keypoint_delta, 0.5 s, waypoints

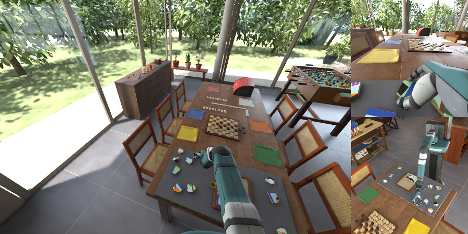R 191 957 701, -45 79 42, 67 -2 74, 33, tips 16 13 124, 16 78 126, 6 44 74. Base. Camera 1744, 0 61 80, 100 0 0

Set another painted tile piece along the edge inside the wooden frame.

R483483529550534453514534439t500512499i500488499m500500495 B501500500
